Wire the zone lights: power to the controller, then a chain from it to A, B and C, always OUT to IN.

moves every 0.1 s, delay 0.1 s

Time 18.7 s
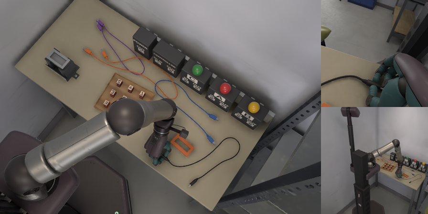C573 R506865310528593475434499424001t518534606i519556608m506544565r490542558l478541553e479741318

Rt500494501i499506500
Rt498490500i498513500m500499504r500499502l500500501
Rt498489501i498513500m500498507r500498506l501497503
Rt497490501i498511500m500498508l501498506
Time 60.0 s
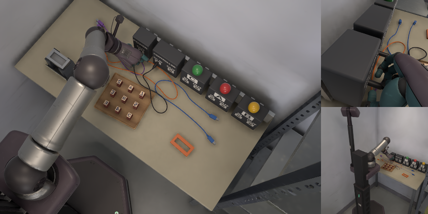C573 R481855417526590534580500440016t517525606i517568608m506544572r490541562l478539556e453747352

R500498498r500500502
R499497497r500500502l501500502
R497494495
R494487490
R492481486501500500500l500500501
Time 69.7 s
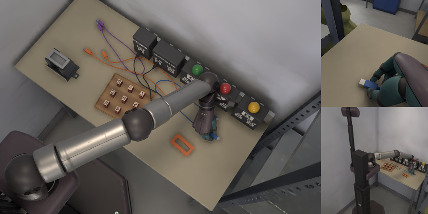C573 R554861332540588476449500414002t513535624i516560625m506544569r491540561l479540555e483778322

R499482499r499501498
R498479499l500501499
R499477499i501494498
R498479499
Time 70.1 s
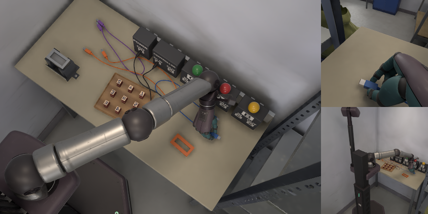C573 R554856332541588476449500414003t513534624i516560626m507544567r490541559l479540553e484773321

R499484499
R499489499
hold
hold
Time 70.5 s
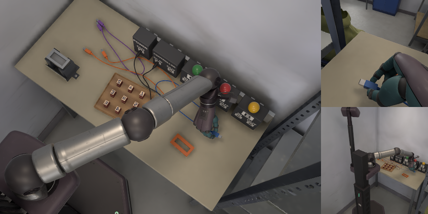C573 R554850332540588476449500414003t513534625i516560626m507544566r490541559l479541553e484768320

hold
hold
R497496502499497499500
R494491504499494497500
R489483509497488494500
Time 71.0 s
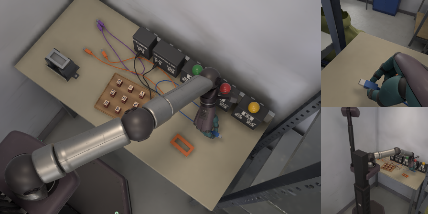C573 R554850332541588476449500414003t513534625i516560626m507544566r490541559l479541553e484768320

R483475513496483491500
R477470519496477488500
R471467524496473486500t500507498l500500501e478436506
R465469529498471487500t500508498i501493498r500501500
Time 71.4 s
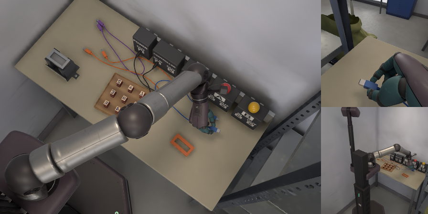C573 R551843336552583480464500407003t513534625i516560626m507544566r490541559l479541553e482753319

R460474534499470489500t500509497i501492497m500501499r500501499l500500499
R456481539500470492500t502510497i502491497m500501498r500501498l500501498
R454487543500470495500t503511497i502490497m500501497
R453493546501471498500t503512496i502489496r500501498
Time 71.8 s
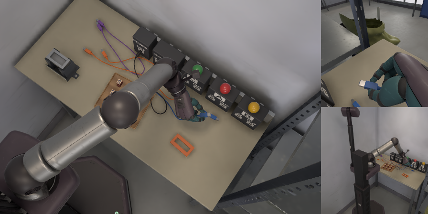C573 R540834348566575499497501400003t511535624i516560625m507545566r490542558l478541553e474735322

R453497547501471500500t503510497i501490497l501500499
R454501547501472502500t503509497i501491497m500500499
R455505547500472503500t502505499i500495499
R458508544498472505500m500499502r500500501l500500501
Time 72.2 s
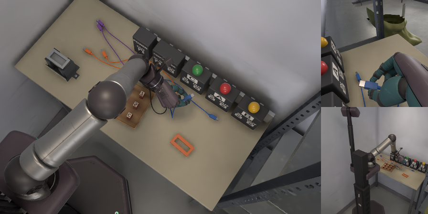C573 R525832364564574521529502404002t511535624i517560625m507545563r490543556l478542551e467728326

R463513540497471507500r500499502l500499502
R469517534494470510500m500499503
R476522529492470512500
R482525524490472513500
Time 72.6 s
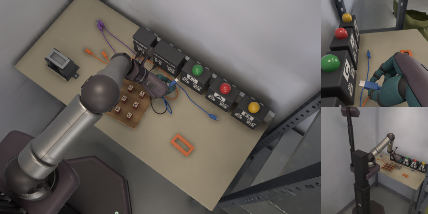C573 R512836378549579537558502418003t511535624i516560626m507544565r490542558l478541553e463726329

R488527520490476512500
R494525516492481509500
R497522512494487506500
R500517508497492503500
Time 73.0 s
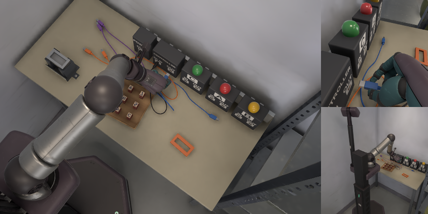C573 R506845386527588538578503438003t511534624i516560626m507544566r490542558l478541553e465729330

R501512505
hold
Rt503505499m500500501r500500501l501500501
hold
